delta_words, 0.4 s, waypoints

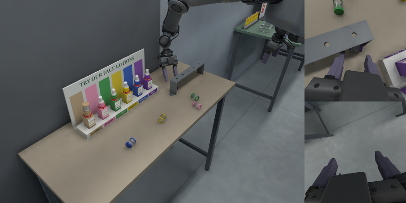R 696 678 1322, -2 98 20, 79 -11 61, 94. L 105 735 1184, 18 84 -52, -95 0 -32, 49. Base. Camera 1611, 0 60 80, 100 0 0

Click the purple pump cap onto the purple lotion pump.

R right 0 L right 6 down 25 near 15 tipaway 0 B500500500
